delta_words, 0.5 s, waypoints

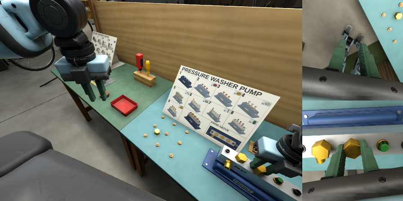R 357 413 121, 0 100 0, 87 0 -49, 26. L -166 232 268, 0 100 -1, 100 0 9, 24. Base. Camera 546, 0 68 73, 100 0 0

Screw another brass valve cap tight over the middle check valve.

R right 0 cw 20 close 12 L right 0 B500500500
